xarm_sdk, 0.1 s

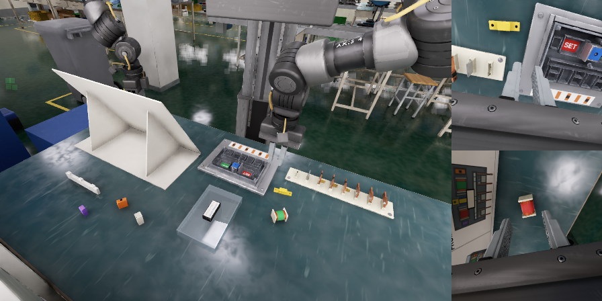R 157 -453 79, 0 0 -100, -97 -26 0, 46. L 319 107 78, 0 0 -100, -20 -98 0, 18. Base. Camera 837 92 502, -75 -20 -62, -29 96 3
right.set_servo_cartesian([157.0, -453.4, 79.4, 179.9, 0.1, -75.0])
right.set_gripper_position(355)
left.set_servo_cartesian([318.6, 107.2, 78.4, -179.8, 0.1, -11.7])
left.set_gripper_position(138)
base.move(0.0, 0.0, 0.0)

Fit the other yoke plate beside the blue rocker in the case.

right.set_servo_cartesian([156.8, -453.6, 79.3, 179.9, 0.0, -75.0])
left.set_servo_cartesian([306.6, 165.3, 77.3, -179.8, 0.1, -11.2])
left.set_gripper_position(161)
base.move(0.1, 0.0, 0.0)
